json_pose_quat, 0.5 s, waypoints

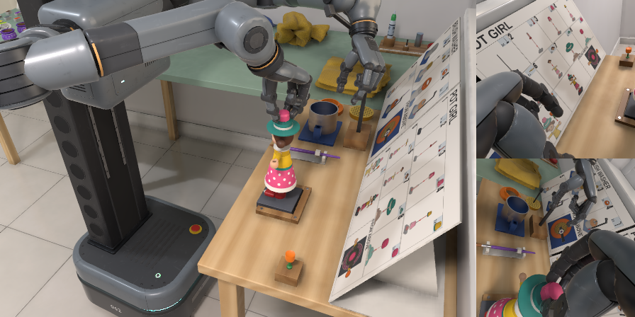R 563 -95 241, 0 -1 -100, 44 90 -1, 17, tips 17 30 123, 25 65 124, 6 63 124, -13 41 58. L 640 132 190, -23 -31 -92, -81 59 0, 30, tips 17 -14 124, 26 -78 125, 6 -44 75, -13 -41 66. Base. Camera 836 -779 680, -39 70 -60, 88 47 -3
{"right": {"position": [0.563, -0.095, 0.241], "rotation": [0.000, 0.223, 0.975, -0.005], "gripper": 0.017, "thumb": [0.017, 0.030, 0.123], "index": [0.025, 0.065, 0.124], "middle": [0.006, 0.063, 0.124], "ring": [-0.013, 0.041, 0.058]}, "left": {"position": [0.640, 0.132, 0.190], "rotation": [0.177, 0.445, -0.873, 0.089], "gripper": 0.030, "thumb": [0.017, -0.014, 0.124], "index": [0.026, -0.078, 0.125], "middle": [0.006, -0.044, 0.075], "ring": [-0.013, -0.041, 0.066]}, "base": [0.000, 0.000, 0.000]}

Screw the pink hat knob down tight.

{"right": {"position": [0.563, -0.092, 0.242], "rotation": [0.003, 0.651, 0.759, -0.005], "gripper": 0.003, "thumb": [0.019, 0.045, 0.118], "index": [0.024, 0.057, 0.122], "middle": [0.006, 0.057, 0.121], "ring": [-0.013, 0.042, 0.057]}, "left": {"position": [0.641, 0.132, 0.190], "index": [0.027, -0.078, 0.125]}}
